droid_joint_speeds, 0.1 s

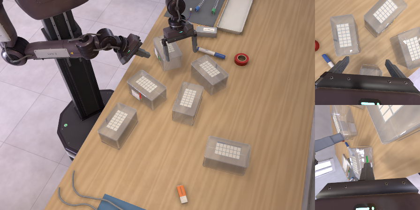R joints -1 2 -56 100 -24 -49 -85, 285 244 89, 17 73 -67, -16 -65 -75, 0. L joints -10 77 -4 122 -68 -24 -76, 395 345 130, 28 -4 -96, -19 -98 -1, 110. Torso joints 851. Camera 1125 -187 1032, -51 28 -81, 53 85 -4

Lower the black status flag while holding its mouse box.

[-0.06, 0.05, 0.09, 0.21, -0.16, -0.13, 0.09, 1.00, 1.17, -0.23, -0.84, -0.64, -0.19, -0.07, -0.08, 0.00, 0.002]
